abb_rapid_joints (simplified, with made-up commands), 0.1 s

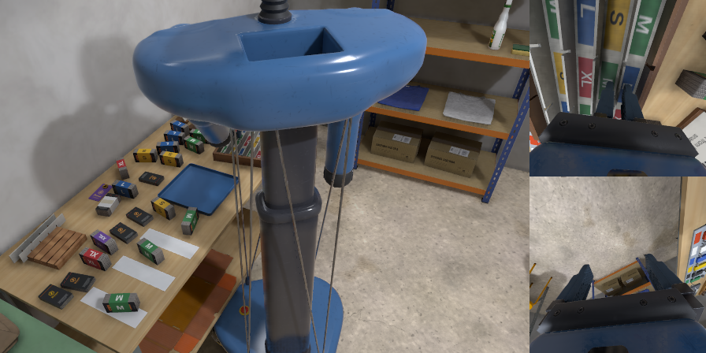R joints 20 -6 136 0 -111 34, 396 -331 142, 30 -11 -95, 78 60 18, 94. L joints -15 31 68 0 -99 -11, 599 72 41, 0 0 -100, 44 90 0, 18. Torso joints 681. Base. Camera -924 184 1040, 76 -12 -63, -18 -98 -3
T_ROB_R: MoveAbsJ [20.1,-6.5,135.9,0.1,-110.7,33.5], v10, fine, tool0;
T_ROB_R: g_MoveTo 94.0;
T_ROB_L: MoveAbsJ [-15.5,31.1,67.6,-0.1,-98.8,-10.8], v10, fine, tool0;
T_ROB_L: g_MoveTo 17.9;
Set_torso [680.7];
Set_base [0.0,0.0,0.0];

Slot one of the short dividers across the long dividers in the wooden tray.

T_ROB_L: MoveAbsJ [-15.5,31.1,67.9,-0.1,-99.0,-10.9], v20, fine, tool0;
Set_base [0.0,0.2,0.0];
